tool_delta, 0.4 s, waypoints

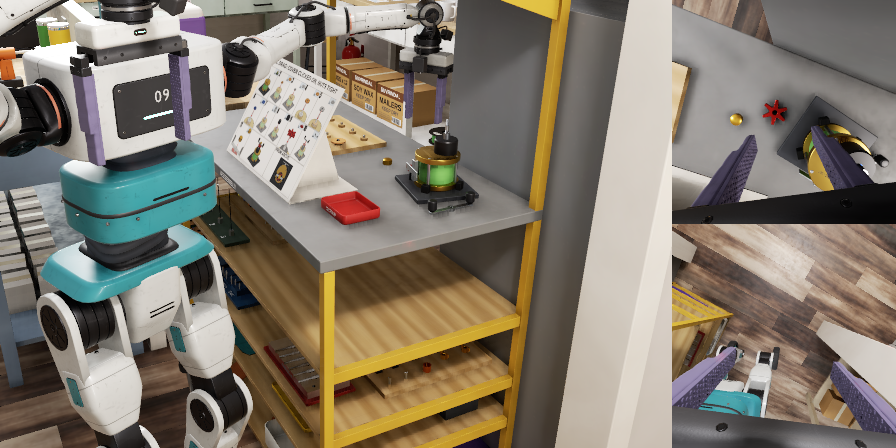R -263 337 977, 0 100 0, -67 0 -75, 128. L 228 571 1873, 0 100 0, 83 0 -55, 74. Base. Camera 727, 0 43 91, 100 -1 0

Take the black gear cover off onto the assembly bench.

R499501500500500500500 L468548445500500534500 B500500500
